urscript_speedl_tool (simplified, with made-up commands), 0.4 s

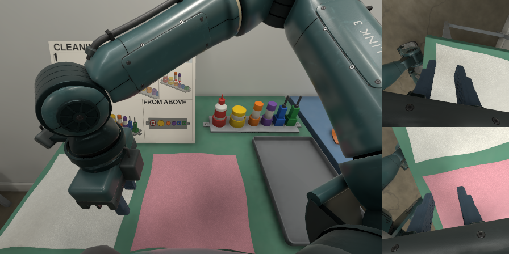R -116 314 163, 2 100 1, 3 -1 100, 36. L -393 341 132, 0 100 0, 5 0 100, 29. Base. Head -25 42. Camera 435, 0 67 74, 100 0 0

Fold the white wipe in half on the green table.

right: speedl(in_tool([0.113, -0.095, 0.055, -0.01, 0.01, 0.02]), a=5)
right: rq_move(171)
left: speedl(in_tool([0.000, 0.000, 0.000, 0.00, 0.00, 0.00]), a=5)
left: rq_move(187)
set_base([0.000, 0.000, 0.000])
set_head([0.00, 0.00])
